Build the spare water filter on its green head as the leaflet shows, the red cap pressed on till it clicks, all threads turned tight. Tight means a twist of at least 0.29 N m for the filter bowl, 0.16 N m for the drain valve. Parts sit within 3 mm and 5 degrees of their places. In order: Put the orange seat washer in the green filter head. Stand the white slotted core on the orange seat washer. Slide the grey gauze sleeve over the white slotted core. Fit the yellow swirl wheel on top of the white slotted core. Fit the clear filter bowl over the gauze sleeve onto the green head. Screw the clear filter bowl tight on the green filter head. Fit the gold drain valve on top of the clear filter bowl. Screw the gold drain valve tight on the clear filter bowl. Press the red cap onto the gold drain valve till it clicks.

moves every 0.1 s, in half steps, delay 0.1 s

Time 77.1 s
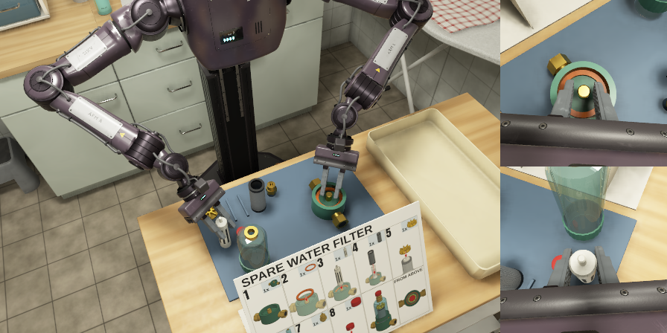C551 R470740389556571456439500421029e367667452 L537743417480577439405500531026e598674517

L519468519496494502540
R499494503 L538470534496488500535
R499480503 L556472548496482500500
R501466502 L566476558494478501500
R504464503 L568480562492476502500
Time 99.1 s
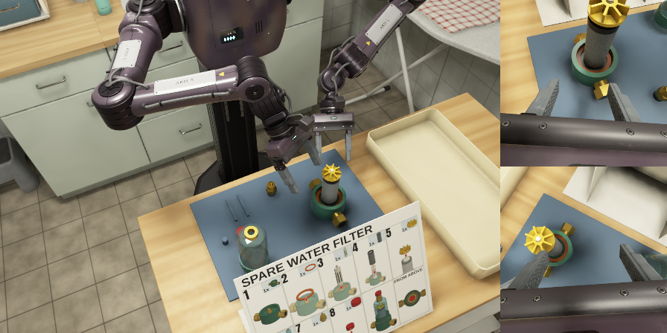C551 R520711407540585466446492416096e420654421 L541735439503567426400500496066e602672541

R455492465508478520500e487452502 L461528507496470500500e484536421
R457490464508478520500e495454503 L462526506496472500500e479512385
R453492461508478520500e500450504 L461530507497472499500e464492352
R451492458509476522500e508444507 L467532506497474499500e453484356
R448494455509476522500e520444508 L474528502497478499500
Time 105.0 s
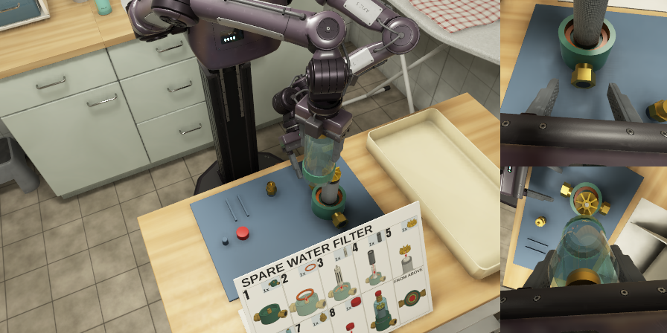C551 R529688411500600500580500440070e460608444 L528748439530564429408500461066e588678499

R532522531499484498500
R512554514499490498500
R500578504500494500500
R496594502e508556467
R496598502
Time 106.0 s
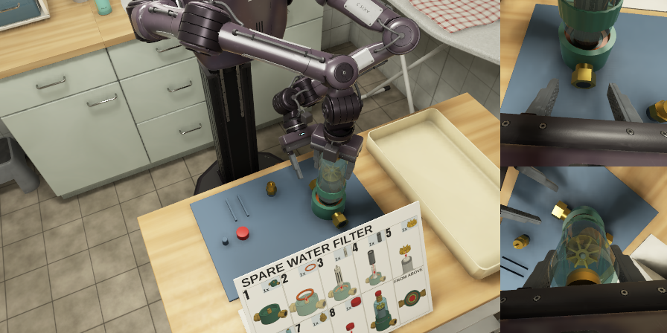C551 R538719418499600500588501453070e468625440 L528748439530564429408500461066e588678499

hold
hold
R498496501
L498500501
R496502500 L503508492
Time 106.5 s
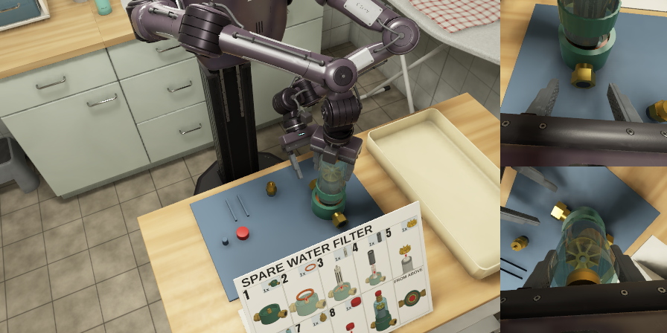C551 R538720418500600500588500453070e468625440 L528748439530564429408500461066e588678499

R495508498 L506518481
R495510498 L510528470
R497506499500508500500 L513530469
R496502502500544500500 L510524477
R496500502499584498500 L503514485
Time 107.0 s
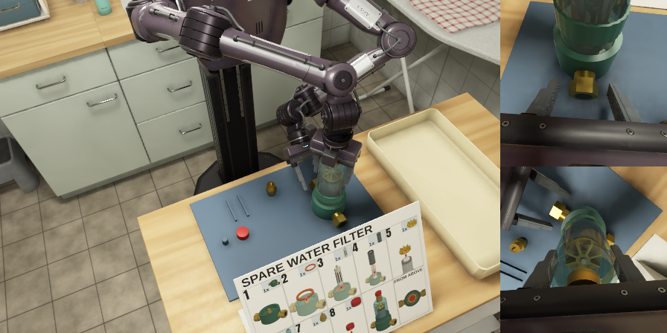C551 R537723418499600500585501447070e469627439 L532754432530564430408500461066e588686506

R496500502499602498500 L501508493
R498500501500606500500 L499502498500500500467
R498500501500606500500e502522495
R496500502500604500500e501512497
R496500502499604498500e502504499
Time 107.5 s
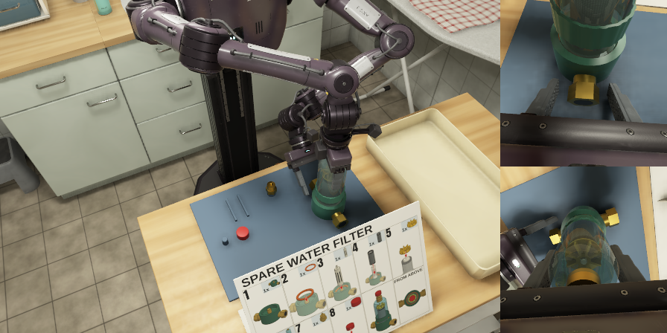C551 R537723418500600500505500400070e467633436 L532756431530564430408500461065e587688508

R497500499500606500500e503506501
R497500499500606500500e503506501
R496500502499604498500e502504499
R496500502498604501500e502498504
R496500500500606500500e504500503 L496498502500498500492
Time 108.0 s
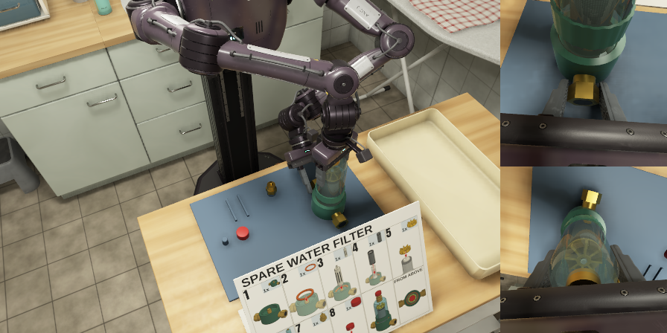C551 R537723418500600500420500441070e467633436 L532756431530564429408500461040e587688508

R496500500498606501500e505508502
R496500502498606501500e505508502
R496500500498606501500e506502504 L499498503500500500500
R496500502498606501500e507500505
R496500502498606501500e506504504
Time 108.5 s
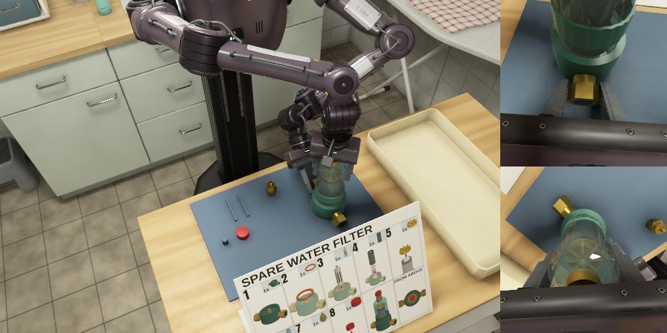C551 R537723418500600500407500536070e467633436 L532756431530564430408500461040e587688507

R496500502498606501500e509506504
R496500502498604501500e509504504
R496500502499604503500e507504505
R496500502499606503500e510504506
R496500502501606502500e510502506
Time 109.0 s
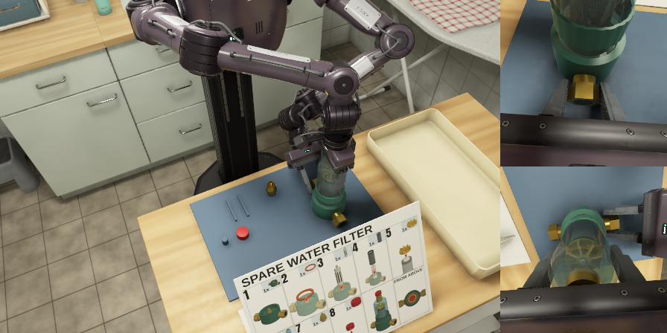C551 R537723418500600500479500598070e467634436 L532756431530564430408500461040e587688508

R496500502501604502500e509506504
R496500502501604502500e509506504
R496500502501606502500e506506504 L496498502
R496500502501598502500e506506504
R496500502501562502500
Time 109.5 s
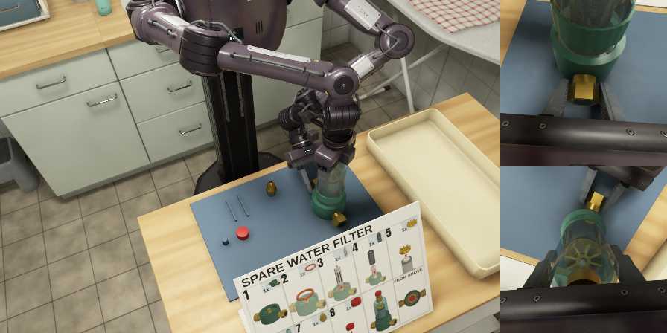C551 R537723418500600500570500571070e467634436 L532756431530564430408500461040e587688508

hold
hold
hold
R496500502500500500511
hold
hold
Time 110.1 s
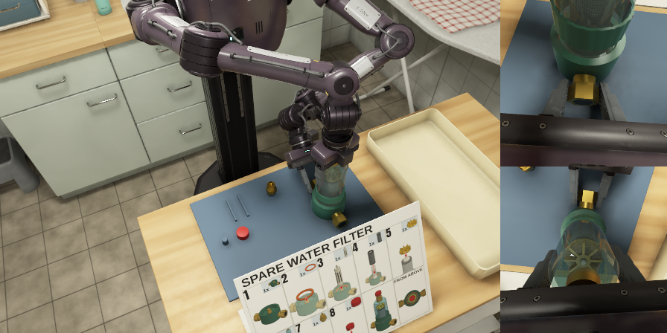C551 R537723418500600500582500557070e467634436 L532756431530564430408500461040e587688508

hold
hold
hold
R496498502500476500500
R496498502500430500500
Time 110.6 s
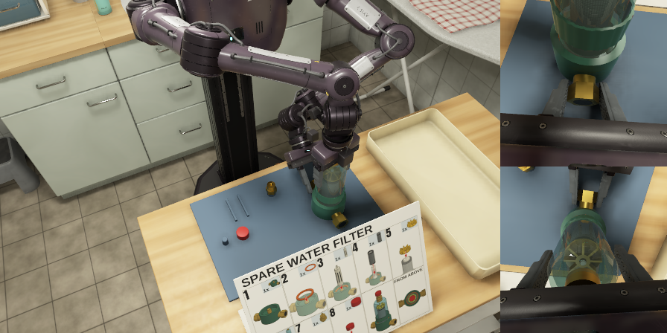C551 R537723418500600500581500559081e467634436 L532756431530564430408500461040e587688508

R496498502500400500500e510476515
R496498502500392500500
R496498502500390500500
R496498502500390500500
R496498502500388500500e506490508
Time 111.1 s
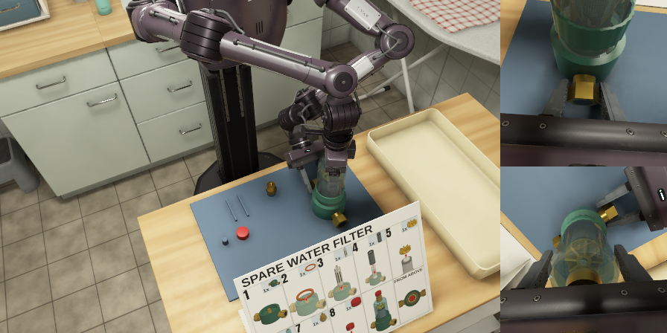C551 R537723418499600500500500600081e468628439 L532756431530564430408500461040e587689508

R496498502500388500500e504500503
R496500502502390499500e503504501
R496498502500390500500e503504501
R496498502500390500500e503504501
R496498502500390500500e503504501
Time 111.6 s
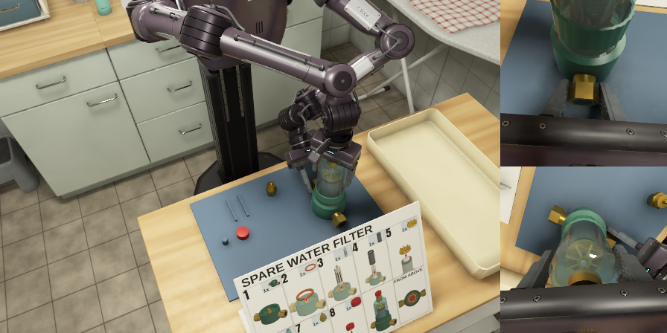C551 R537723418499600500413500549081e469626440 L532756431530564430408500461040e587688508

R496498502500390500500e503504501
R496498502500390500500e503502501
R498498501500390500500e503504501
R498498501502390499500e504502503
R496500502502390499500e503504501
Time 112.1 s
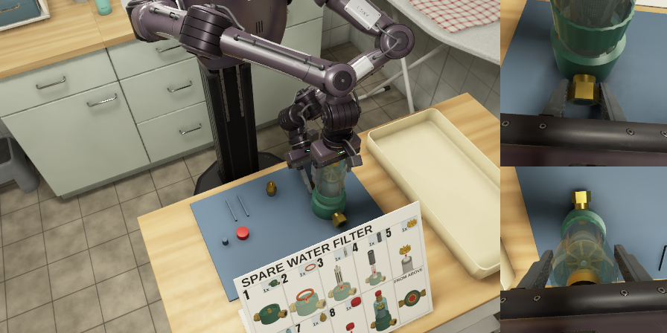C551 R537723418499600500414499450081e469626440 L532756431530564430408500461040e587688508

R496498500500390500500e504502503
R496498502500388500500e504502503
R496498502499388498500e502504499
R496498502502390499500e502506499
R496498500500390500500e504506500
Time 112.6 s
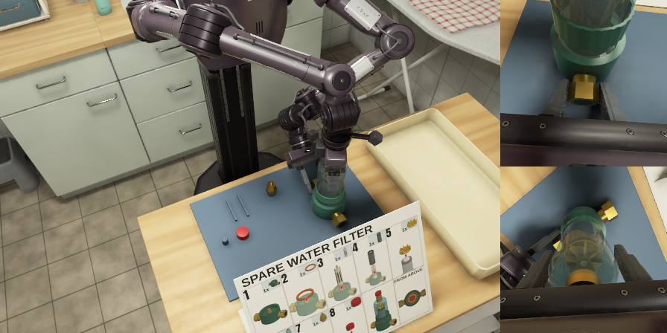C551 R537723418500600500501500400081e468626440 L532756431530564430408500461040e587689508

R496500502500390500500e504506500
R496500502500390500500e504502503
R496498502502390499500e505500504
R496498502502388499500
R496498502500414500500
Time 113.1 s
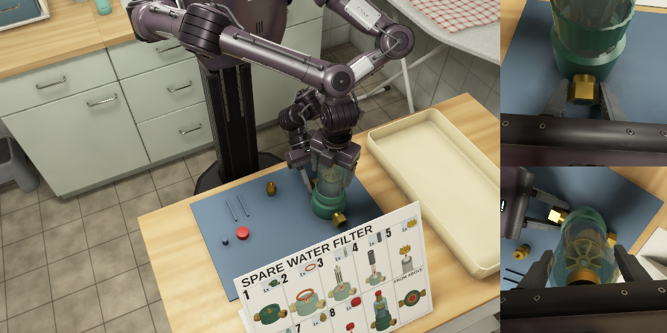C551 R537723418500600501587500451081e468626440 L532756431530564430408500461040e587689508

R496498502500460500500
hold
R496498502500500500500
R496498502500500500483
hold
hold
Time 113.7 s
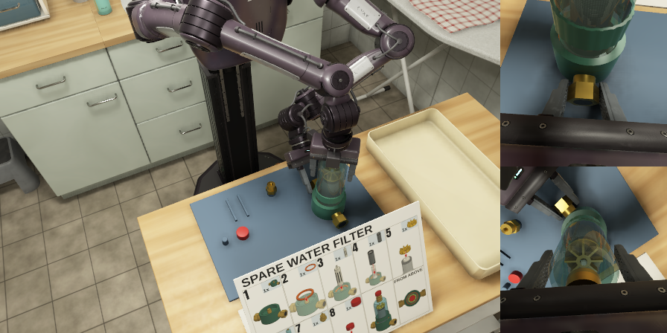C551 R537723418500600501597501478081e469623442 L532756431530564430408500461040e587689508

hold
hold
hold
R496500502499526498500
R496500502499570498492
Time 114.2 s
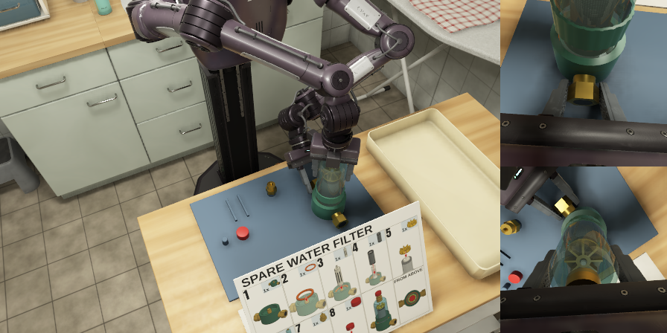C551 R537723418500600501597500475071e469623442 L532756431530564430408500461040e587689508

R498500501500600500500
R498500501500610500500
R498500501498610501500
R498500501498610501500
R498500501500610500500
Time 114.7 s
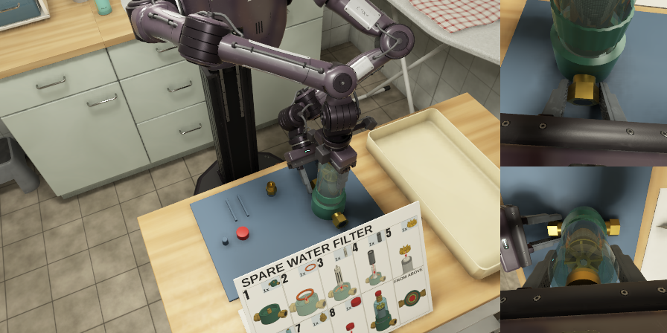C551 R537723418500600500537500407071e468629438 L532756430530564430408500461040e587689508

R496500500498612501500
R497500499498610501500e504516498
R497500499498610501500e506504504
R497500499498610501500e507500505
R497500499498612501500e507500505
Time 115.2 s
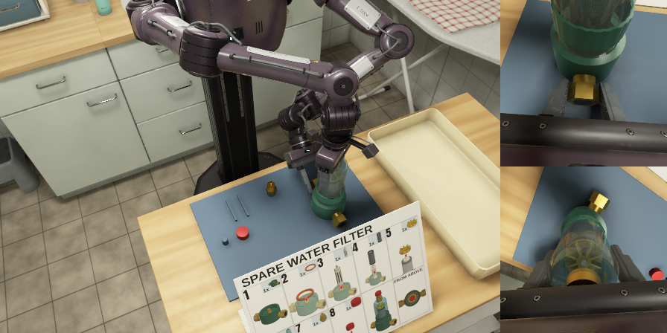C551 R537723418500600500438500422071e467634435 L532756430530564430408500461040e587689508

R497500499498612501500e507500505
R497500499498610501500e507502505
R496500500498610501500e507500505
R495500498501610502500e509504504
R495500498501610502500e509504504
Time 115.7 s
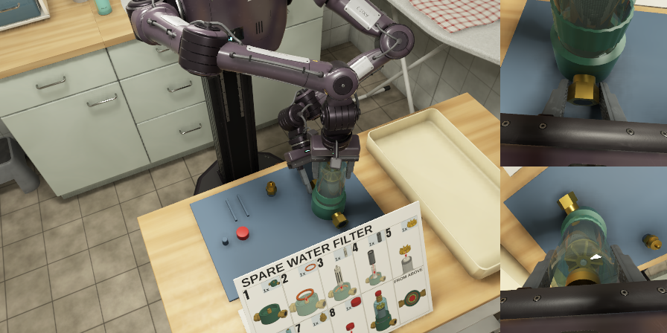C551 R537724418500600500401500515071e467634436 L532756430530564430408500461040e587689508

R496500500499610503500e507504505
R496500500501612502500e510504506
R495500498501612502500e507502505
R496500500501610502500e507502505
R494500501501610502500e506504504
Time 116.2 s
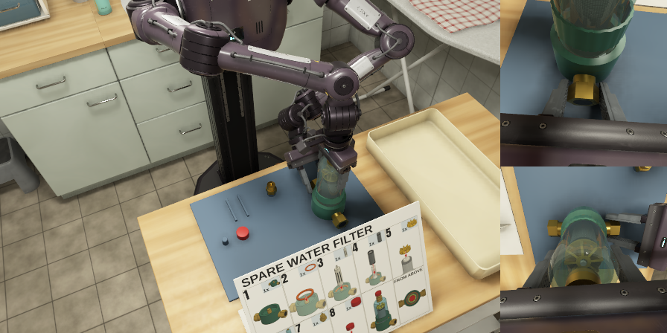C551 R537724418500600500464500593071e467634436 L532756430530564430408500461040e587689508

R494500501500610500500e505506502
R494500501500612500500e508506503
R494500501500612500511e507510501
R494500501500610500500e505506502
R494500501500584500500
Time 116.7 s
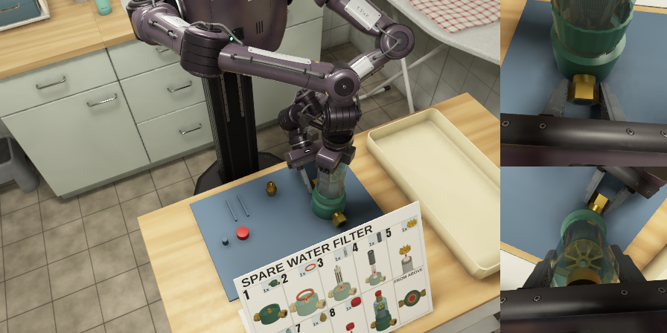C551 R537724418500600500563500578071e467635436 L532756431530564430408500461040e587688507

R495500503500542500500
hold
hold
hold
R496498502
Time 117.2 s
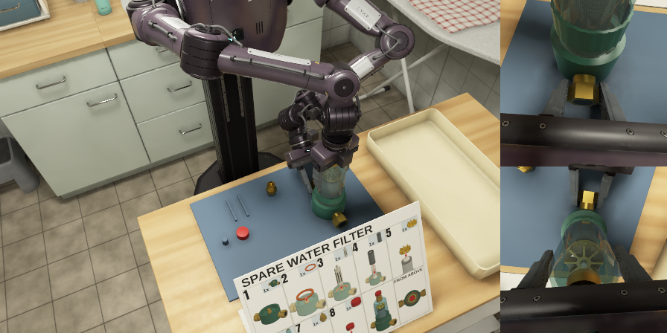C551 R537724418499600500582500557082e467635435 L532756431530564430408500461040e587689507

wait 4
R496498500
hold
hold
hold
R496498502500454500500
R496498502500406500500e509476513
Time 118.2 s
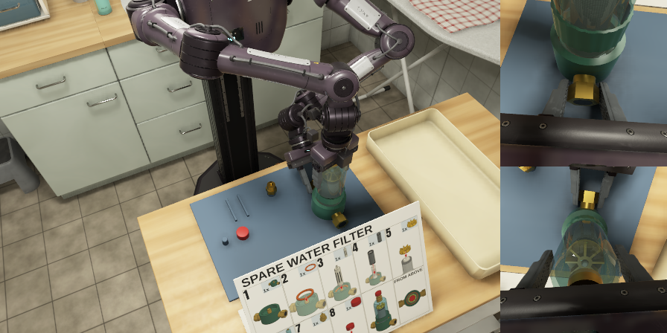C551 R537724418500600500582500557082e467635435 L532756431530564430408500461040e587689508

R496498502500390500500
R496498502500390500500
R496498502502390499500
R496498502502390499500
R496498502500390500500e509492509
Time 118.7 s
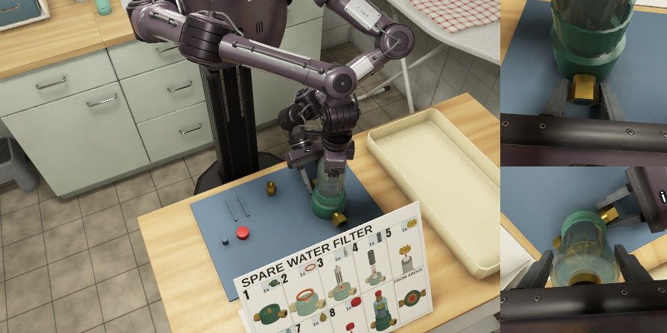C551 R537724418500600500499500600082e468628438 L532756431530564430408500461040e587689508

R496498502500390500500e506502504
R496500502500390500500e505504502
R496500502500390500500e503504501
R496498502499390498500e503502501
R496498502500388500500e504502503
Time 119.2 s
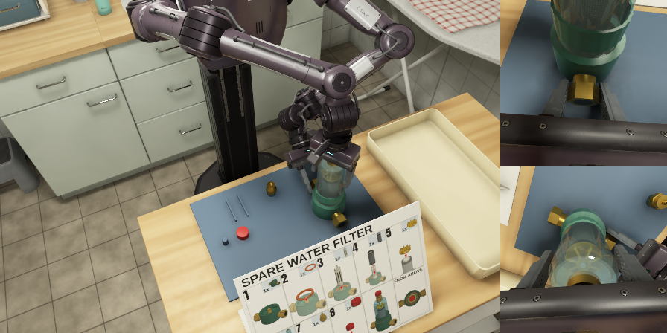C551 R537724418499600500413499550082e469627439 L532756431530564430408500461040e587688507

R498498501500390500500e504508500
R498498501500390500500e503504501
R496500502502390499500e503504501
R496498502502388499500e503502501
R496498502500390500500e503502501
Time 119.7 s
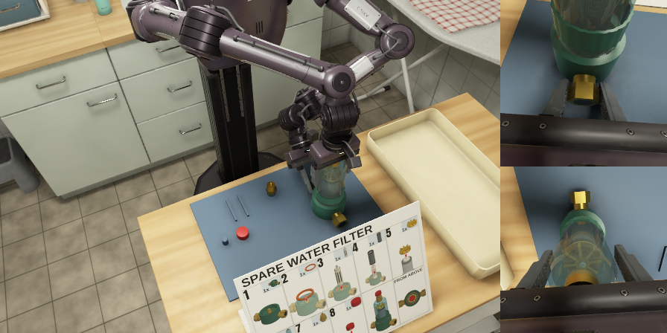C551 R537724418499600500414500449082e468627439 L532756431530564430408500461040e587688508

R496498502499390498500e505502502
R497500504500390500500e503506501
R497498499500390500500e503506501
R498498501500388500500e504502503
R496498502502388499500e503504501
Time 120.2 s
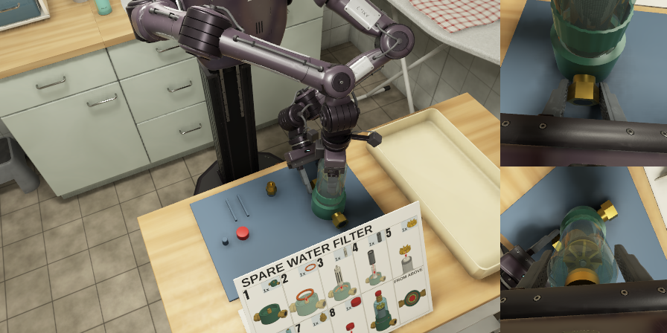C551 R537724418500600500500500400082e468626439 L532756431530564430408500461040e587688508

R496498502502390499500e503502501
R496498502500390500500e505498504
R496498502500390500500
R496498502500396500500
R496498502500436500500
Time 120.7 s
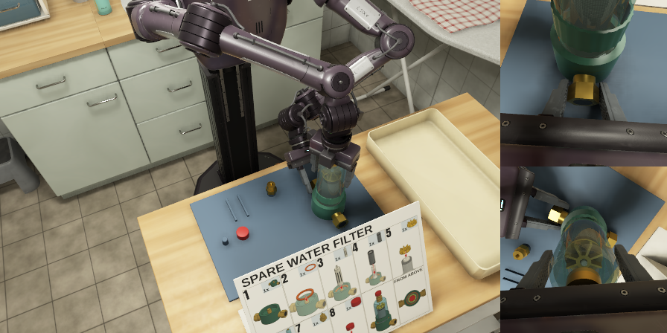C551 R537724418500600500587500451082e469625441 L532756431530564430408500461040e587688508

R496498502500478500500
hold
R496498502500500500482
hold
hold
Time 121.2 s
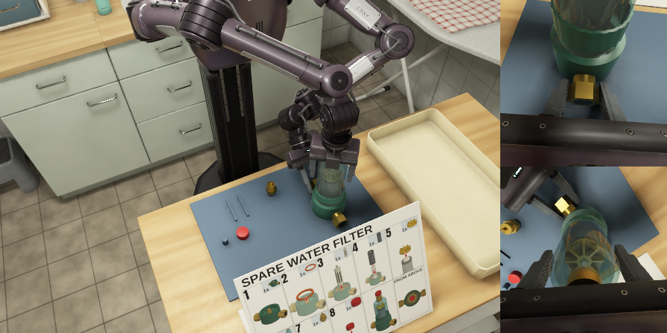C551 R537724418499600500597501478082e470622442 L532756431530564430408500461040e587688508

hold
hold
hold
R496500502500510500492
R496500502500548500500
R496500502499588498500
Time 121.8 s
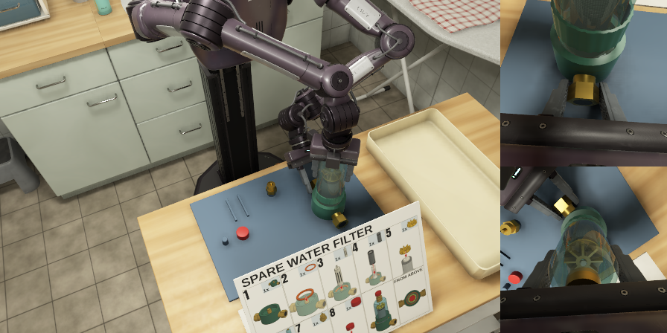C551 R537724418499600500597501475071e470623442 L532756431530564430408500461040e587688508

R496500502499606498500
R496500502499610498500
R496500502499610498500
R497500499499610498500
R497500499500612500500
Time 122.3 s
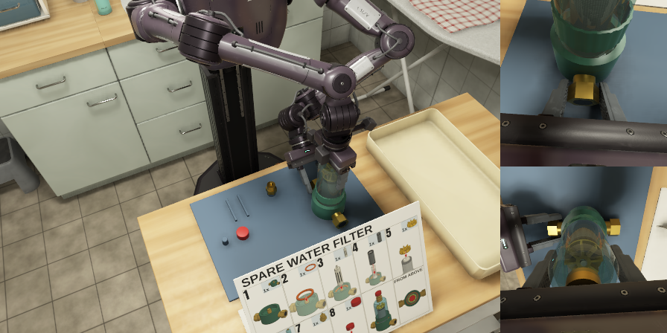C551 R537724418500600500536500407071e468630437 L532756431530564430408500461040e587688508

R497500499498610501500
R497500499498610501500e502512499
R496500497498612501500e504502503
R496500497498610501500e505498504
R496500497498610501500e507500505
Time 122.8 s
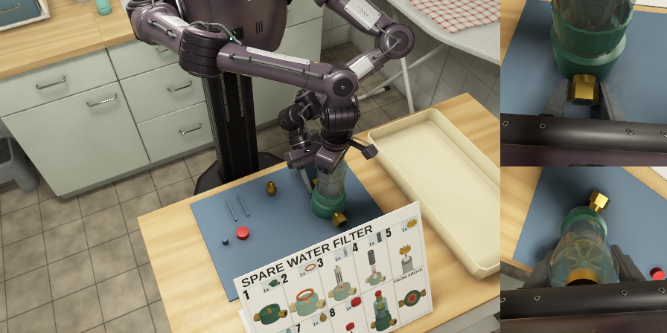C551 R537724418500600501437501422071e467634435 L532756430530565430408500461040e587689508

R496500497498610501500e506504504
R496500497498612501500e506506504
R495500498498612501500e509502504
R494500496499610503500e510502506
R494500496499610503500e510502506
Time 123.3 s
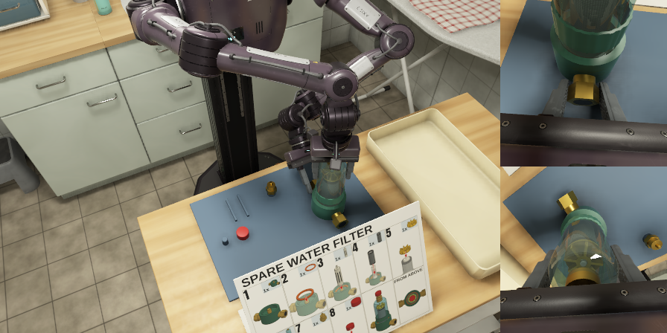C551 R537724418500600500401500515071e467634435 L532756431530564430408500461040e587689508

R495500498499610503500e507504505
R493500499499610503500e510504506
R493500499499610503500e511500508
R493500499501610502500e509506504
R493500499501610502500e506504504
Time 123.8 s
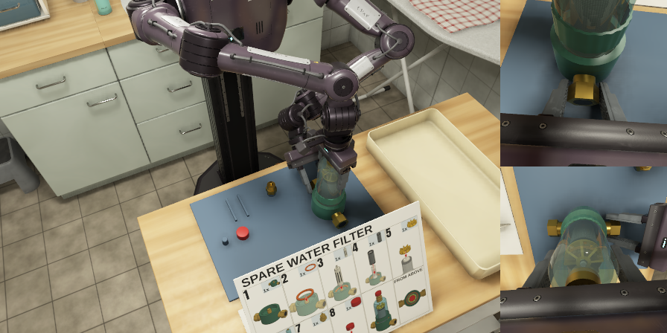C551 R538724418500600500463500593071e467634436 L532756430530564430408500461040e587689508

R493500499501612502500e506504504
R493500499501612502511e506506504
R494500501501610502500e506506504
R494500501501602502500
R492500502501564502500
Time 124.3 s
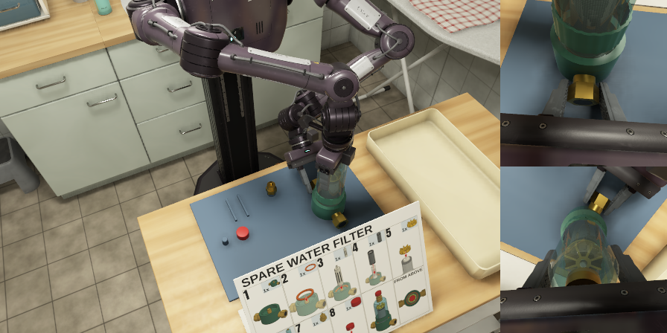C551 R537724418500600500562500578071e467635435 L532756430530564430408500461040e587689508

R492500502500522500500
R496498502
R499498503502500499500
hold
hold
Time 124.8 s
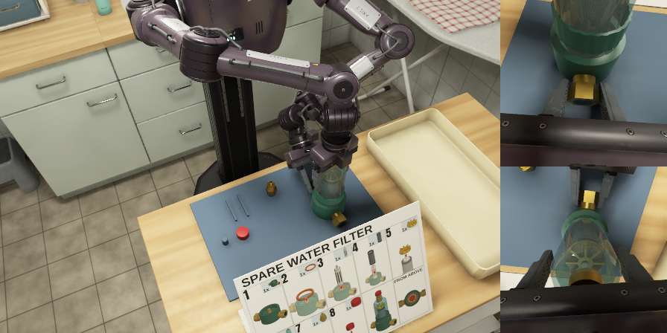C551 R537724418500600500582500557082e467637435 L532756430530564430408500461040e587688508

hold
R496498502500454500500
R496498502500406500500e509476513
R496498502500390500500
R496498502500390500500
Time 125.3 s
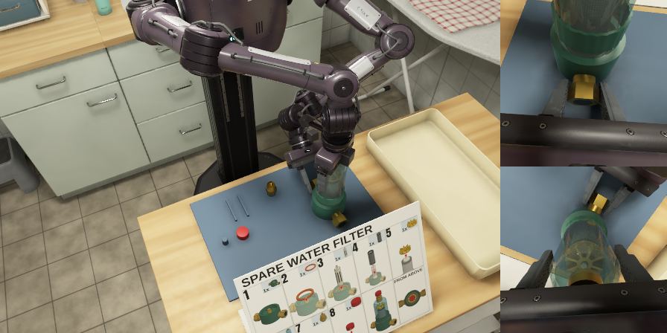C551 R537725418499600500549500587082e467634436 L532756430530564430408500461040e587688508

R496498502500390500500
R496498500499390498500
R496498502500390500500
R496498502500390500500e506492508
R497498504500390500500e502504499
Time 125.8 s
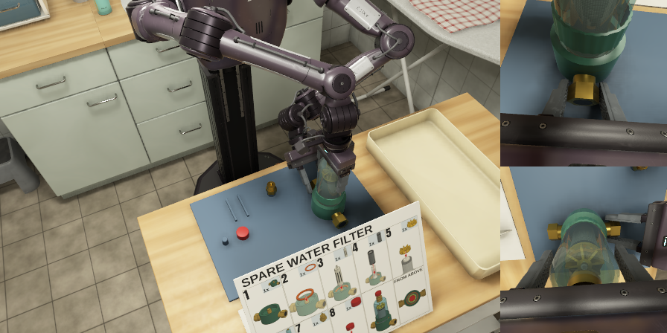C551 R537724418499600500449500586082e469627439 L532756430530564430408500461040e587689508

R496500500500390500500e501508497
R498500501502390499500e503506501
R498498501502390499500e504502503
R496498502500390500500e504500503
R496498502500390500500e504502503
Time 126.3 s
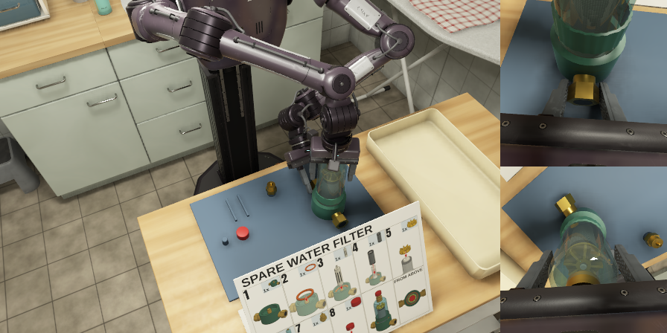C551 R537724418500600500400500499082e469627439 L532756431530564430408500461040e587688508

R496498502500388500500e503504501
R496498502499390498500e502504499
R496500502500390500500e503504501
R496498502500390500500e504506500
R498498501502390499500e502506499
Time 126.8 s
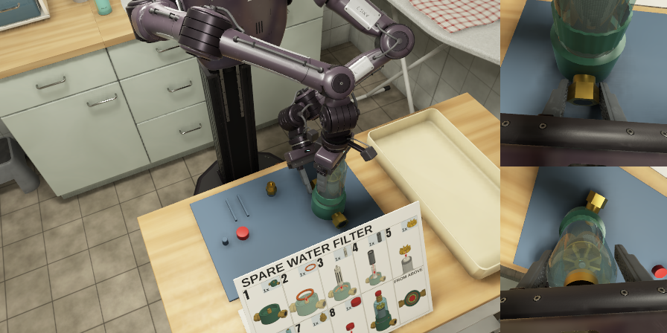C551 R537725418499600500451499413082e468627439 L532756431530564430408500461040e587688508

R496498502502390499500e503504501
R496498502500390500500e504502503
R496498502500388500500e506502504
R496500502500388500500e505504502
R498498501500390500500e503506501
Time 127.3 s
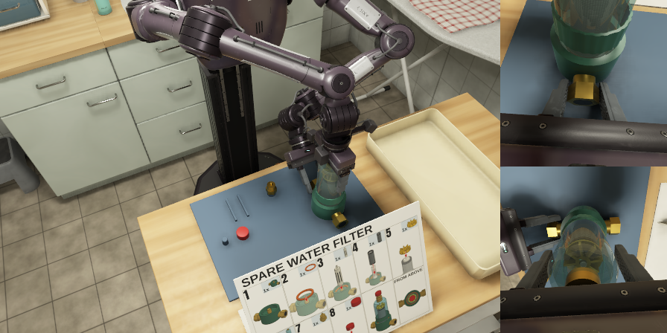C551 R537725418500600500551500414082e468627439 L532756431530564430408500461040e587688508

R498498501502390499500
R496498502502398499500
R496498502500436500500
R496498502500476500500
R496498502
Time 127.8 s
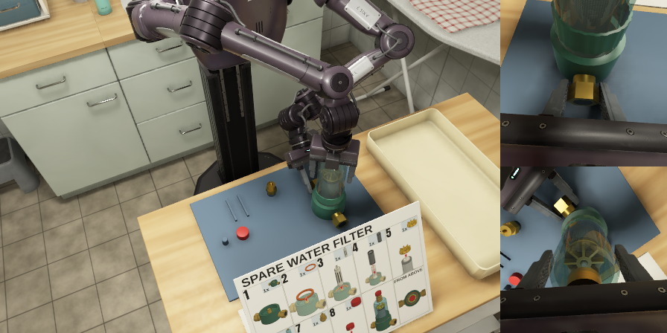C551 R537725418499600500597501477082e469624441 L532756431530564430408500461040e587689508

R496498502500502500482
hold
hold
hold
hold
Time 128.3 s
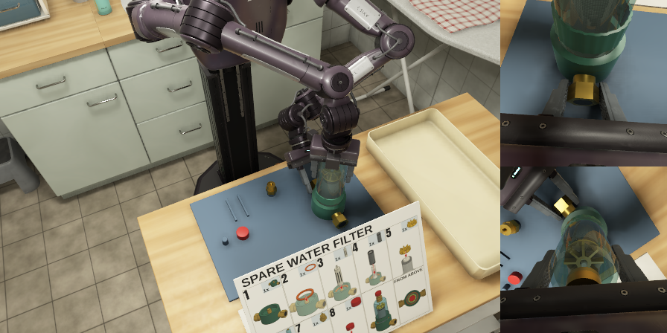C551 R537724418500600500597501477072e469624442 L532756431530564430408500461040e587688508

hold
R496500502499506498500
R496500502499542498500
R496500502500582500490
R496500502500600500500
R496500502500604500500
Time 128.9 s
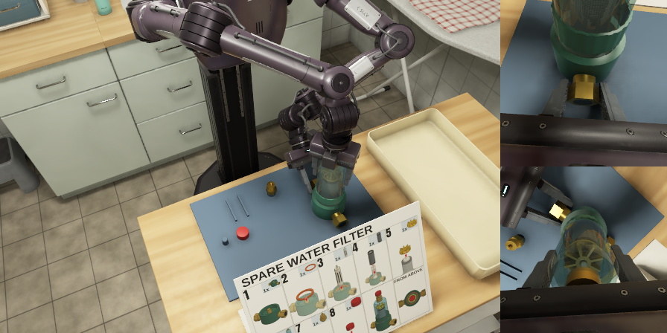C551 R537725418500600500585500448072e469626440 L532756431530564430408500461040e587689508

R496500502500604500500
R498500501500602500500
R498500501500602500500
R497500499498604501500
R497500499498604501500e502512499
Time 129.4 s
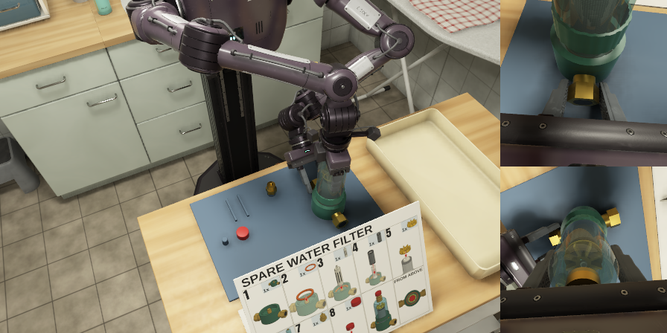C551 R537725418500600500505500400072e467633436 L532756431530564430408500461040e587689508

R497500499498602501500e504502503
R497500499498602501500e506502504
R496500497498604501500e506504504
R496500497498604501500e505500504
R496500497498604501500e507500505
